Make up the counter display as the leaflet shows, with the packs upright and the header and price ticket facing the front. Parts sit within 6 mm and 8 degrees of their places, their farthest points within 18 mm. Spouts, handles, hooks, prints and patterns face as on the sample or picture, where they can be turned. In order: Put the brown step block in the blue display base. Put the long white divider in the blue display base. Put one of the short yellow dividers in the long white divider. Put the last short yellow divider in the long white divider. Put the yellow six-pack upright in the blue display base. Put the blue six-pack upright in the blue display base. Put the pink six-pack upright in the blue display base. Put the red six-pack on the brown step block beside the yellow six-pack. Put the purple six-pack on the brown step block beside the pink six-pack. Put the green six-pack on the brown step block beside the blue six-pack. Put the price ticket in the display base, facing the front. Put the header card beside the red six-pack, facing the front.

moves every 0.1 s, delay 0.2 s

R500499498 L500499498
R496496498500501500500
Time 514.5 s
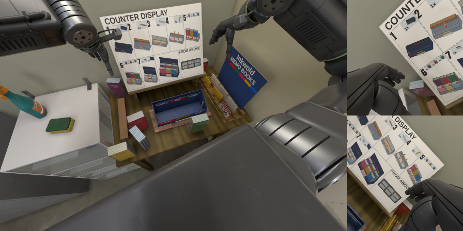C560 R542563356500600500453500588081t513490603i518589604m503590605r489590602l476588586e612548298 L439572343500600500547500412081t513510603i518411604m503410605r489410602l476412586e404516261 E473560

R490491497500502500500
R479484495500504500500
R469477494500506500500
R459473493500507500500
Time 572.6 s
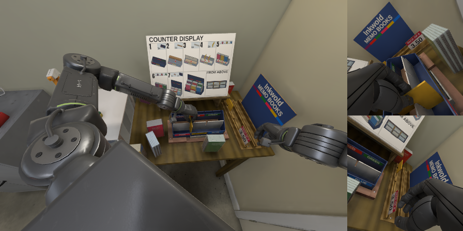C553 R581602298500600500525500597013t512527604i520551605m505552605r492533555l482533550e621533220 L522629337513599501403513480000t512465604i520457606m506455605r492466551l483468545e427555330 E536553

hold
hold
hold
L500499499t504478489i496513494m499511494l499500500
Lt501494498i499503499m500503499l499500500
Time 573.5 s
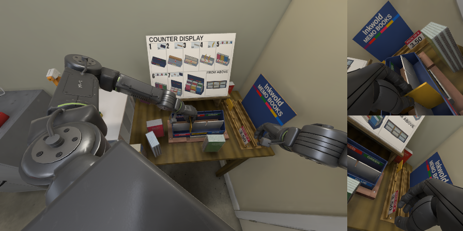C553 R581602298500600500525500597013t512527604i520551605m505552605r492533555l482533550e621533220 L522630337513599501403513480000t513468604i521457606m507455605r492466551l482468545e428555330 E536553

L501490499t500505500i499492500m500494500r500500501l500500501
L503481500t500505500i499493500r500500502l500500503
L506481500m499497500r500500504l500500502
L509487501i500499500
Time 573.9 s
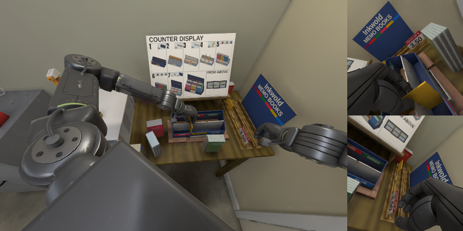C553 R581602298500600500525500597013t512527604i520551605m505552605r492533555l482533550e621533220 L523629336513599501403513480006t512470605i520452606m506451605r492466551l483468546e427555330 E536553

L508495500l500500501
L505501500r500500501
L502506499
L500509499l500499501
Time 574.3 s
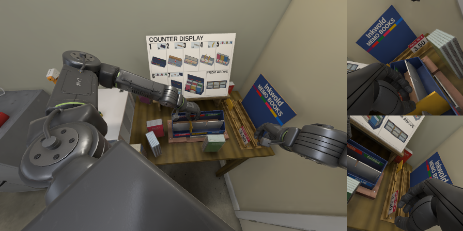C553 R581602298500600500525500597013t512527604i520551605m505552605r492533555l482533550e621533220 L525624337513599501403513480013t512474604i520448606m505448605r492466555l482468548e428553331 E536553

L499511499
L499512499
L499512499l500500501
L500511499t501500500
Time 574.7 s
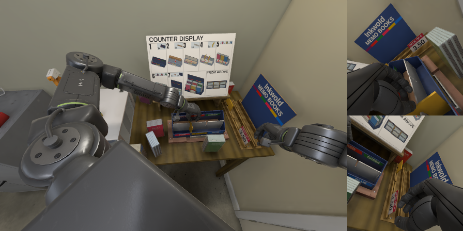C553 R581602298500600500525500597013t512527604i520551605m505552605r492533555l482533550e621533220 L525626337513599501403513480013t512473604i520448606m505448605r492466555l482468549e430554331 E536553

L500508499
hold
hold
hold
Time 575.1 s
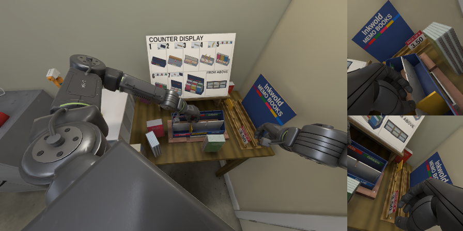C553 R581602298500600500525500597013t512527604i520551605m505552605r492533555l482533550e621533220 L525630337513599501403513480012t513472604i520448606m505448605r492466555l482468550e430556331 E536553

L500496499t501502501e501495501
L500490499
L501483499t501502501
L500481498t500501500
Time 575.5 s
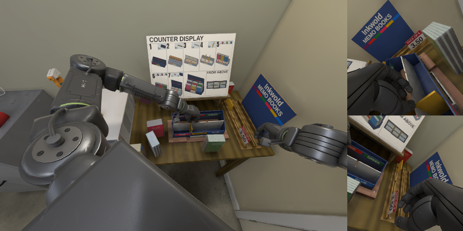C553 R581602298500600500525500597013t512527604i520551605m505552605r492533555l482533550e621534220 L525630337512599501403512480012t513472604i520448606m505448605r492466555l482468550e431556332 E536553

L499485498t499500500
hold
hold
Lt500499500
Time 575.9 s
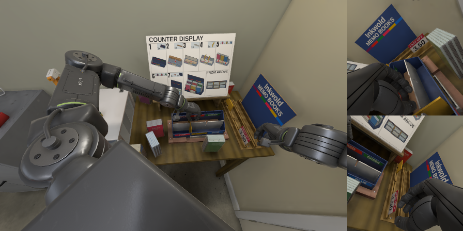C553 R581602298500600500525500597013t512527604i520551605m505552605r492533555l482533550e621533220 L525625337513599501403513480014t513474605i520448606m505448605r492466555l482468550e429553331 E536553

hold
L500499499
L505496501501500500500t500505500i500495500m500495500
L513492504504500501500t500510500i500490500m500490500
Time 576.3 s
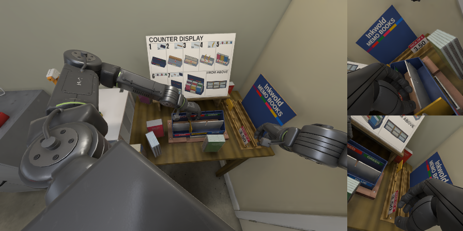C553 R581602298500600500525500597013t512527604i520551605m505552605r492533555l482533550e621533220 L525624337513599501403513480013t513473605i520448606m505448605r492466555l482468550e429552331 E536553

L527487508507501503500
L541483510511502505500
L553481511513502507500e558487517
L560483511514503508500
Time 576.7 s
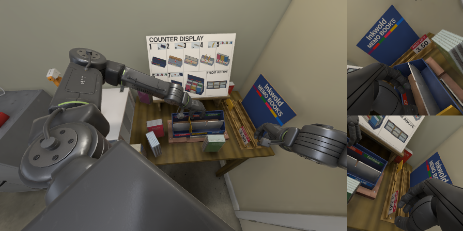C553 R581602298500600500525500597013t512527604i520551605m505552605r492533555l482533550e621534220 L531621339511599506402512482030t512482605i520439606m505439605r492466555l482468550e433552333 E536553

L564486512515503508500
L565491514516503508500
L563497517516503506500
L561503521517502504500e570504492
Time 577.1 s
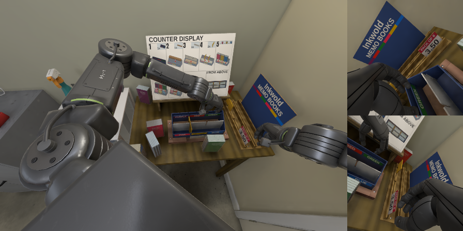C553 R580602298500600500525500597013t512527604i520551605m505552605r492533555l482533550e621533220 L551616345501598522401504486032t512483605i520438606m505438605r492466555l482468550e454548338 E536553

L558509525517501502500e566508487
Re500500500 L555514530518501501500e562516483
L549519535518501501500e557522479
L542523538518501501500
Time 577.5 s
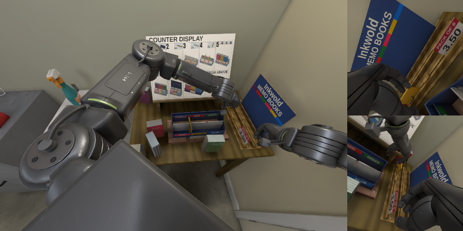C553 R580603298500600500525500597013t512527604i520551605m505552605r492533555l482533550e621533220 L572618354496592540401500489032t512483605i520438606m505438605r492466555l482468550e478548336 E536553

L532524537516501501500
L522522531513501501500
L512516521509500501500
L505509511
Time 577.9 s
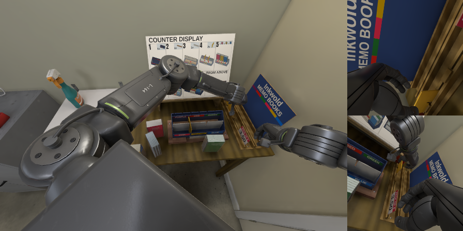C553 R580603298500600500525500597013t512527604i520551605m505552605r492533555l482533550e620533220 L586625367494582556401500490032t512483605i520438606m505438605r492466555l482468550e496556329 E536553

L500503505503500499500
hold
hold
hold
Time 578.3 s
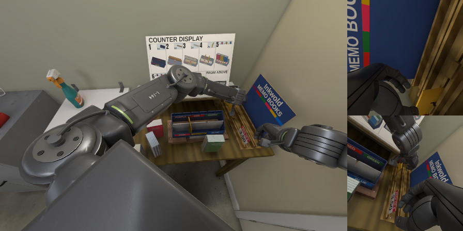C553 R580603298500600500525500597013t512527604i520551605m505552605r492533555l482533550e620533220 L588628372494579561400500490032t512483605i520438606m505438605r492466555l482468550e502561325 E536553

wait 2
L497500499
hold
L497499499
hold
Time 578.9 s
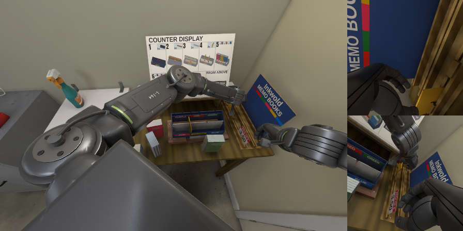C553 R580603298500600500525500597013t512527604i520551605m505552605r492533555l482533550e620533220 L588628372494578562400500490032t512483605i520438606m505438605r492466555l482468550e502561325 E536553

hold
hold
L498508502t500496500i500504500m500503500
L498516505t500494500i500506500m500505500
L497522506t500494500i500506500m500505500
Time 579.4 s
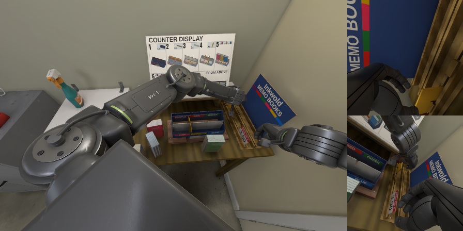C553 R580603298500600500525500597013t512527604i520551605m505552605r492533555l482533550e620533220 L588628372494579562400500490032t512483605i520438606m505438605r492466555l482468550e502561325 E536553

L497522507t500495500i500506500m500505500
L498515504t500495500i500506500m500505500
Lt500496500i500506500m500505500
Lt500495500i500506500m500506500
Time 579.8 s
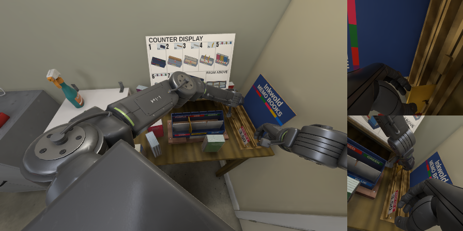C553 R580603298500600500525500597013t512527604i520551605m505552605r492533555l482533550e620533220 L588635374494579561400500490020t513477605i520445606m505443605r492466555l482468550e504566323 E536553

L498499499t500495500i500507500m500506500
Lt500495500i500507500m500506500
Lt500495500i500506500m500506500
Lt500495500m500506500
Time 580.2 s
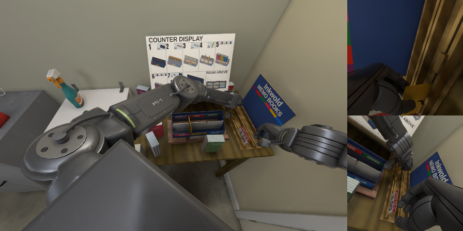C553 R580603298500600500525500597013t512527604i520551605m505552605r492533555l482533550e620533220 L588637375494579562400500490007t513471605i520452606m505451606r492466555l482468550e505568322 E536553

Lt501493497i499506498m500503498
Lt502480491i497512495m499507495r500500498l501499498
Lt504469483i495517492m499513491
Lt504467481i493518491m499514491r500500497
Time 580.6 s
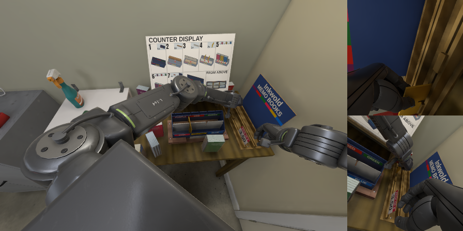C553 R580603298500600500525500597013t512527604i520551605m505552605r492533555l482533550e620533220 L588637375494579562400500490000t513468605i521456606m505456606r492466555l482468550e505568322 E536553

Li493519490l501500498
Lt505468481r500500498
Lr500500498l500500498
Ll501501499
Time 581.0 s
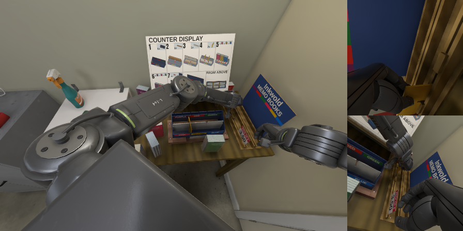C553 R580603298500600500525500597013t512527604i520551605m505552605r492533555l482533550e620533220 L588637375494579562400500490000t512466604i520457606m505456604r492466552l483467547e504568322 E536553

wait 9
L498491496
L498482492
L498473487
L498470481500501500500e490476513
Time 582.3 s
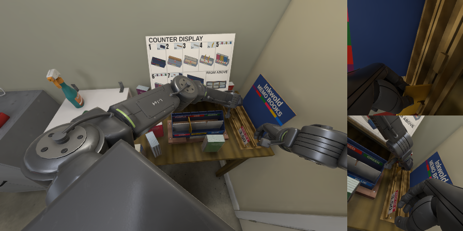C553 R580603298500600500525500597013t512527604i520551605m505552605r492533555l482533550e620533220 L588637375494579562400500490000t512466604i520457606m505456604r492466551l483468546e504568322 E536553

L496467470e487473514
L492465459500501499500e483471515
L486463451500501498500e479471515
L479463448501502497500e475472515
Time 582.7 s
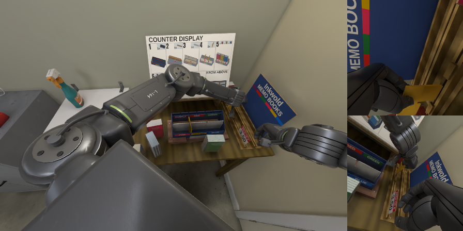C553 R580602298500600500525500597013t512527604i520551605m505552605r492533555l482533550e620533220 L588627369495578562400501491000t512466604i520457606m505456604r492466551l483468546e500559327 E536553

L471465449501502497500
L464468452
L456472457500502498500
L448477462499502498500e458484513
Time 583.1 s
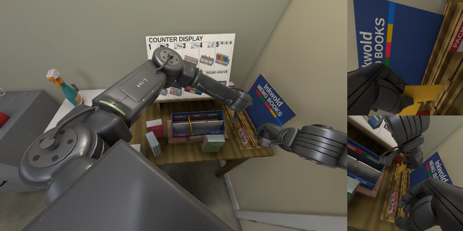C553 R580603298500600500525500597013t512527604i520551605m505552605r492533555l482533550e620533220 L582614352499578563400504493000t512466604i520457606m505456604r492466551l483468546e491550332 E536553

L441484470499502498500e453488512
L437492477499502498500e448495510
L437505485499502498500e445505508
L442516492e448513505
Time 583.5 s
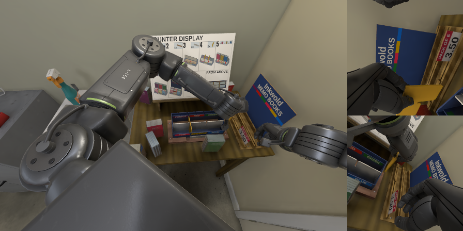C553 R580602298500600500525500597013t512527604i520551605m505552605r492533555l482533550e620533220 L566606338503578563400507496000t512466604i520457606m505456604r492466551l483468546e477544336 E536553

L457524496499501499500e464517502
L474527498e480517500
L488519499
L496510499
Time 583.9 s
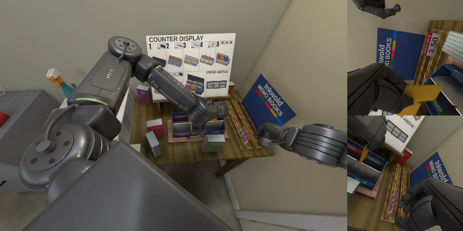C553 R581602298500600500525500597013t512527604i520551605m505552605r492533555l482533550e621533220 L547609334506578563400510498000t512466604i520457606m505456604r492466551l483468546e460547338 E536553

hold
hold
hold
hold
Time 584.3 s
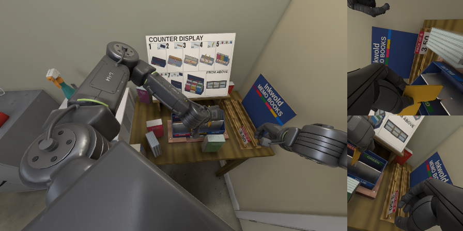C553 R580602298500600500525500597013t512527604i520551605m505552605r492533555l482533550e621533220 L544614334506578562400510498000t512466604i520457606m505456604r492466551l483468546e457550338 E536553

hold
L500499500
L501499500
hold
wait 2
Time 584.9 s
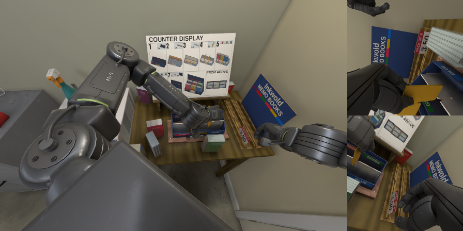C553 R581602298500600500525500597013t512527604i520551605m505552605r492533555l482533550e621533220 L545614334506578562400509498000t512466604i520457606m505456604r492466551l483468546e458550338 E536553

L501502499497497501500
L501505499495494502500
L501510499496494502500
L501514500
L500518500
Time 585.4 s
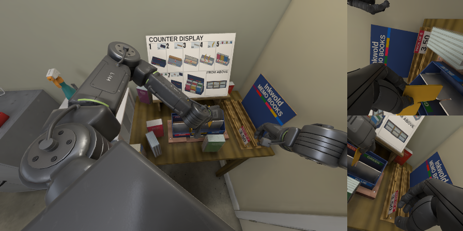C553 R581602298500600500525500597013t512527604i520551605m505552605r492533555l482533550e621533220 L545615334503580560400508495000t512466604i520457606m505456604r492466551l483468546e459550338 E536553

L499519500
L499515500
L499511501
L499508501
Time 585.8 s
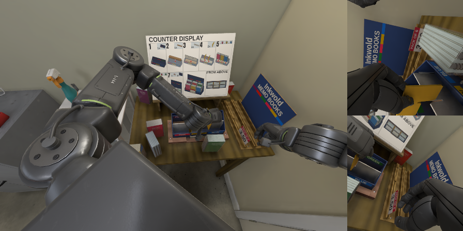C553 R580602298500600500525500597013t512527604i520551605m505552605r492533555l482533550e621533220 L545621334501581559401507491000t512466604i520457606m505456604r492466551l483468546e461554338 E536553

L499508500e503501500
L499509500e503502500
L500509500499500500500
L500510499
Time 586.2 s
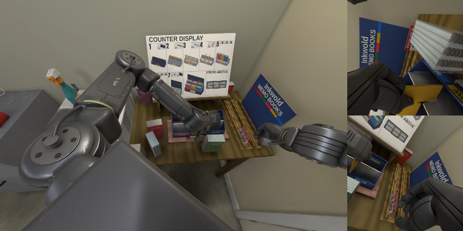C553 R580602298500600500525500597013t512527604i520551605m505552605r492533555l482533550e621533220 L545625335501581559401507491000t512466604i520457606m505456604r492466551l483468546e461556338 E536553

L499511499
L499511499
L499510500
L500507500
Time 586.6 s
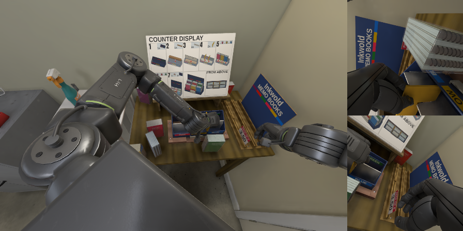C553 R580602298500600500525500597013t512527604i520551605m505552605r492533555l482533550e621533220 L545628335501581558401507491000t512466604i520457606m505456604r492466551l483468546e462558338 E536553

hold
L499501499
hold
hold
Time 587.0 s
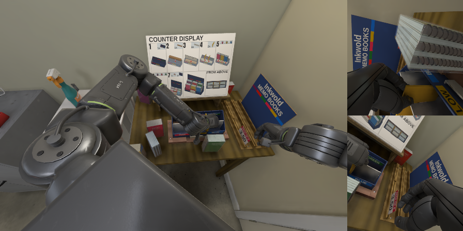C553 R581602298500600500525500597013t512527604i520551605m505552605r492533555l482533550e621533220 L545631335501581558401507491000t512466604i520457606m505456604r492466551l483468546e463560337 E536553

hold
Lt504475487i496514493m500511494l500501500
Lt501491497i499505498m500504498l500501500
Lt500501500i501500500m501500500l500499500
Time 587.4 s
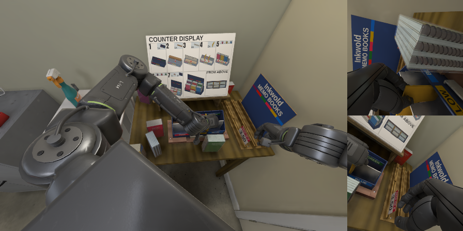C553 R580602298500600500525500597013t512527604i520551605m505552605r492533555l482533550e621533220 L545631335501581558401507491000t512466604i520457606m505456604r492466551l483468546e462560337 E536553

Li501500500m503498500l500499500
Lt500501500i500498500m501498500
L500498500499500500500t500501500i500497500m500498500
L500494501493500500500t500505500i500491500m500494500r500500501l501500501
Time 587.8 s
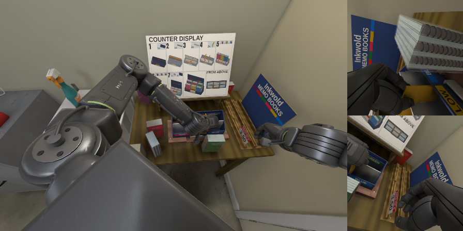C553 R580602298500600500525500597013t512527604i520551605m505552605r492533555l482533550e621533220 L545631335501581558401507491001t512469604i521456606m504455605r492466551l483468546e462560337 E536553

L501488503487500499500t501506500i499493499r500500502l500500501
L501484504482500498500t501503500m501496500r500500503l500500503
L501483504480500498500i500499500
L502486506481500498500r500500502l500500502
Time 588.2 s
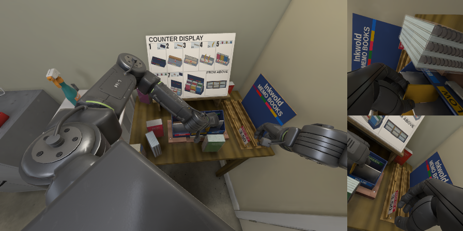C553 R580602298500600500525500597013t512527604i520551605m505552605r492533555l482533550e621533220 L545630335501585552401507491010t512472604i520449606m504450605r492466551l483468547e461558338 E536553

L504491508484500499500r500500502
L505494510486500499500l500500501
L505496509487500499500e503486501
L504499506491499499500
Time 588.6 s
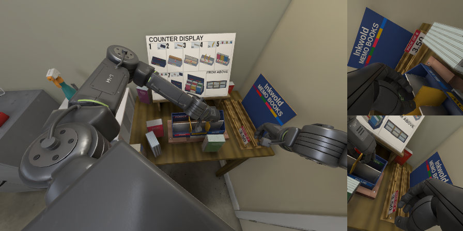C553 R581602298500600500525500597013t512527604i520551605m505552605r492533555l482533550e621533220 L546626337503595532401507489013t513473604i520448606m505448605r492466554l482468549e457552338 E536553

L502502503
L500507501
L499511499
L499514499
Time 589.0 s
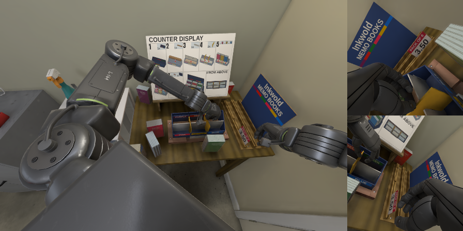C553 R580602298500600500525500597013t512527604i520551605m505552605r492533555l482533550e621533220 L548625339504598521401506488012t513473604i520448606m505448605r492466555l482468550e457549338 E536553

L499515499
Lt500501500
hold
L499502499
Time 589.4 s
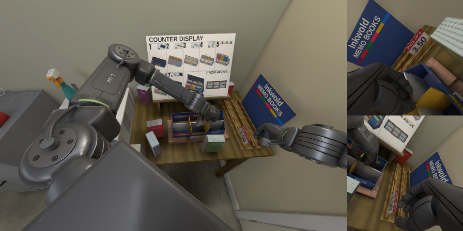C553 R581602298500600500525500597013t512527604i520551605m505552605r492533555l482533550e621533220 L548630339504598521401506488012t512473604i520448606m505448605r492466555l482468550e458552338 E536553

hold
Lt501502501
hold
L500496500t502502501
L500487500
L495476499498501500500t502502501
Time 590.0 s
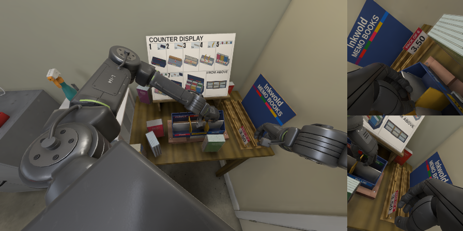C553 R581602298500600500525500597013t512527604i520551605m505552605r492533555l482533550e621533220 L548631339504598521401507488012t512472604i520448606m505448605r492466555l482468550e458553338 E536553

L487467498496501500500t500501500e486471499
L475461498493501500500t499499500e473465497
L463459498490501501500e458469493
L456459498488501502500e448479489
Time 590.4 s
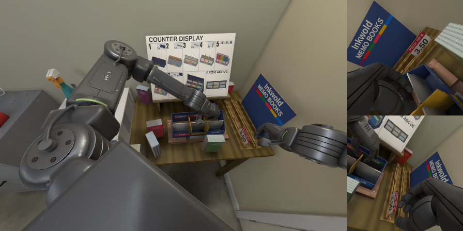C553 R580602298500600500525500597013t512527604i520551605m505552605r492533555l482533550e620533220 L546624339504598519401506488014t514475605i520448606m505448605r492466555l482468550e455548338 E536553

L453462498489502503500e445485485
L458465498490503503500e455490485
L467470498492503503500
L478478498
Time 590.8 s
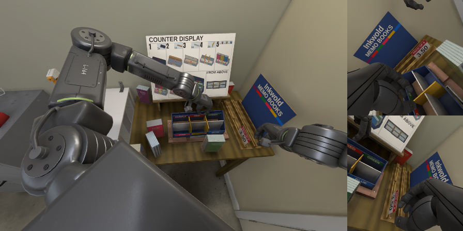C553 R581602298500600500525500597013t512527604i520551605m505552605r492533555l482533550e621533220 L533610338503600507401504489013t513473605i520448606m505448605r492466555l482468550e439539334 E536553

L489488498497501502500
hold
hold
hold
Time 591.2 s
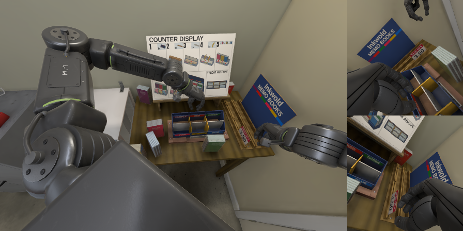C553 R581602298500600500525500597013t512527604i520551605m505552605r492533555l482533550e621533220 L524603338501600500400501491013t513473605i520448606m505448605r492466555l482468550e429538330 E536553

hold
hold
B501500506
B501500516
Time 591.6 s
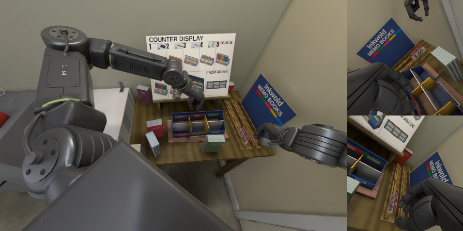C553 R581602298500600500525500597013t512527604i520551605m505552605r492533555l482533550e621533220 L524602337500600500400500491013t513473605i520448606m505448605r492466555l482468550e429537330 E536553

L499500499 B502501528
B504501539
B505502549
B505502557
